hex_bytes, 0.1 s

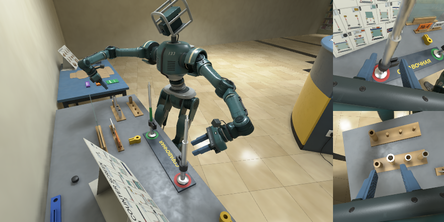R -455 494 1163, 44 86 24, 47 0 -88, 48. L 118 496 518, -82 57 3, 4 -1 100, 48. Base. Camera 721, 0 52 85, 100 0 0

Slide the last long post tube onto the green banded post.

7B67C485E79B898899906800800800800800800901800800800
